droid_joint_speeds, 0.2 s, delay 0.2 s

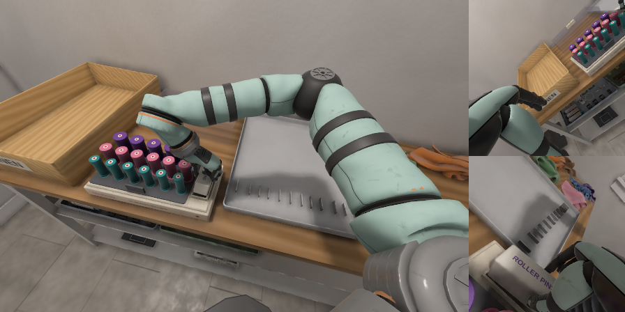R joints 101 45 -85 100 -126 136 -28, 452 -133 900, 10 8 -99, -60 -79 -12, 21, tips 12 16 105, 12 61 105, 6 38 52. L joints -23 102 57 99 141 -87 11, 438 432 1094, 0 0 -100, -87 50 0, 81, tips 13 10 103, 18 -89 104, 3 -90 105. Torso joints 182. Base. Head -27 37. Camera 176 -37 1299, 58 -37 -73, -44 -89 9

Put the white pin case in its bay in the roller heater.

[0.11, -0.25, -0.22, -0.12, -0.08, 0.11, 0.02, 0.93, 0.000, 0.000, 0.000, 0.000, 0.000, 0.000, 0.000, 0.000, 0.000, 0.00, -0.01, 0.01, 0.01, 0.00, -0.01, 0.01, 0.00, 0.000, 0.000, 0.000, 0.000, 0.000, 0.000, 0.000, 0.000, 0.000, 0.000, 0.000, 0.000, 0.00, 0.00, 0.00]
